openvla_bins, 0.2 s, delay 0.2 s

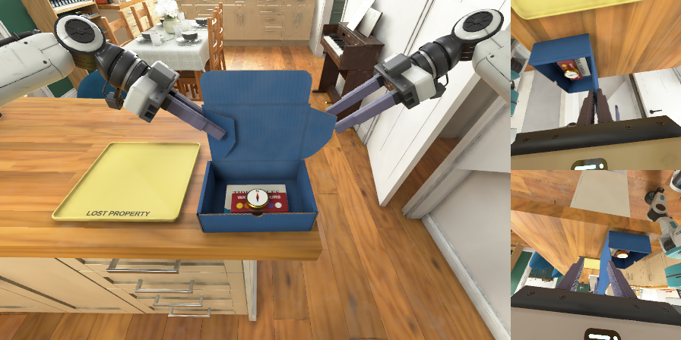R 186 -118 488, -77 46 45, 0 70 -71, 56. L -79 -85 457, 77 46 45, 1 -70 71, 7. Base. Head 0 45. Camera 427, 0 -71 -71

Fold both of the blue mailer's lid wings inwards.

123 140 115 128 129 128 118 128 128 128 128 128 128 0 128 128 128 128 128
